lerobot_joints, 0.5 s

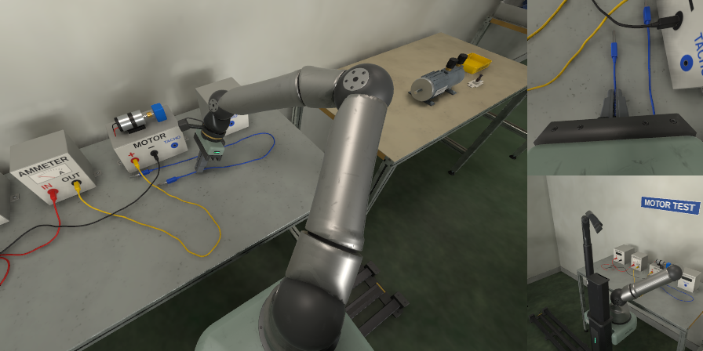R joints 57 57 68 104 -30 50 -70, 548 9 873, 3 47 -88, 100 -6 0, 2. Torso joints 468. Base. Camera -3 110 1474, 54 -33 -78, -52 -85 0
{"j1.pos": 56.6, "j2.pos": 57.1, "j3.pos": 67.6, "j4.pos": 104.3, "j5.pos": -30.3, "j6.pos": 49.7, "j7.pos": -69.7, "grip.pos": 2, "t1.pos": 467.9, "forward.pos": 0.0, "left.pos": 0.0, "turn_left.pos": 0.0}

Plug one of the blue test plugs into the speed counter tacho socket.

{"j1.pos": 58.9, "j2.pos": 58.1, "j3.pos": 68.0, "j4.pos": 103.8, "j5.pos": -31.0, "j6.pos": 50.8, "j7.pos": -70.9, "grip.pos": 0, "t1.pos": 468.0, "forward.pos": 0.0, "left.pos": 0.0, "turn_left.pos": 0.0}
